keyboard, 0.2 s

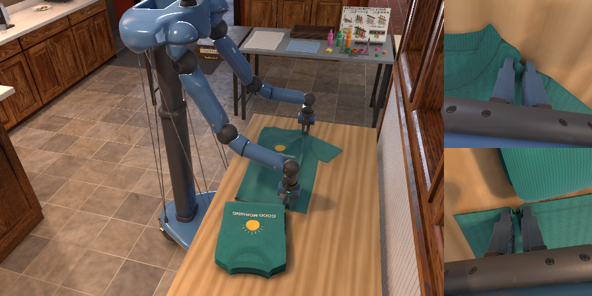R 252 1219 1220, 0 100 0, -95 0 30, 16. L 443 1219 1824, 0 100 0, 95 0 -30, 16. Base. Camera 2034, -3 58 81, 100 4 0

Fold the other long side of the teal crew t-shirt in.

R> a2 w1 x2 L> a2 x2
